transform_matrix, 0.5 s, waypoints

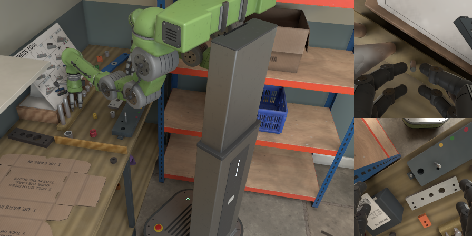R 494 -125 191, 0 0 -100, 0 100 0, 126, tips 18 -74 147, 18 74 147, -18 74 147, -18 -74 147. L 636 185 60, 5 9 -100, 87 -50 0, 16, tips 18 16 146, 18 -16 146, -18 -16 146, -18 16 146. Base. Camera -544 849 985, 50 -61 -62, -76 -65 3
right matrix: -1.000 -0.001 -0.001 0.494 -0.001 1.000 -0.001 -0.125 0.001 -0.001 -1.000 0.191; gripper: 0.126; thumb: 0.018 -0.074 0.147; index: 0.018 0.074 0.147; middle: -0.018 0.074 0.147; ring: -0.018 -0.074 0.147
left matrix: 0.493 0.869 0.049 0.636 0.865 -0.495 0.087 0.185 0.099 -0.001 -0.995 0.060; gripper: 0.016; thumb: 0.018 0.016 0.146; index: 0.018 -0.016 0.146; middle: -0.018 -0.016 0.146; ring: -0.018 0.016 0.146
base: 0.000 0.000 0.000

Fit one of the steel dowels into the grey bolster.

right matrix: -1.000 -0.001 -0.001 0.494 -0.001 1.000 -0.001 -0.125 0.001 -0.001 -1.000 0.190
left matrix: 0.500 0.864 0.050 0.637 0.860 -0.503 0.086 0.185 0.100 0.000 -0.995 0.059; gripper: 0.000; thumb: 0.018 0.007 0.146; index: 0.018 -0.009 0.146; middle: -0.018 -0.009 0.146; ring: -0.018 0.009 0.146
